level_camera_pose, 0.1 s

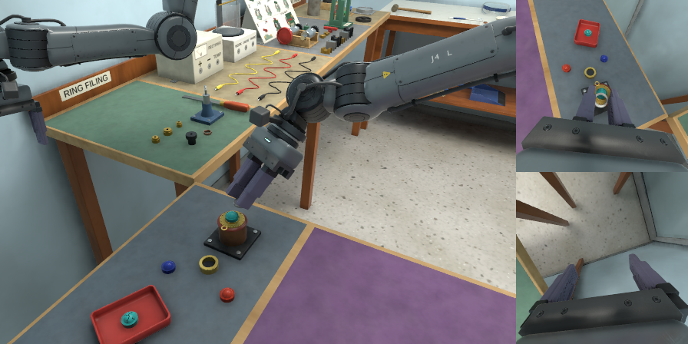R -508 416 699, 3 99 -16, -57 -12 -81, 94. L -28 415 530, -58 72 -37, -54 0 84, 26. Base. Camera 515, 0 57 82, 100 -1 0
R373604425503599484443488419094 L493604383442572463446500584026 B500500500

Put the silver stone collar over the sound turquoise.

L489605381442573463447500585015
